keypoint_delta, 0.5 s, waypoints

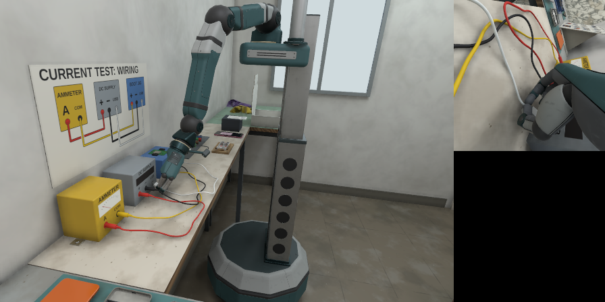R -189 410 756, -40 92 5, -11 0 -99, 0, tips 18 35 107, 19 50 108, 6 45 64. Base. Camera 412, 1 33 94, 100 -4 0

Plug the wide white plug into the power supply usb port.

R501490498500501500500501500t501509496i502493495m500500499 B500500500
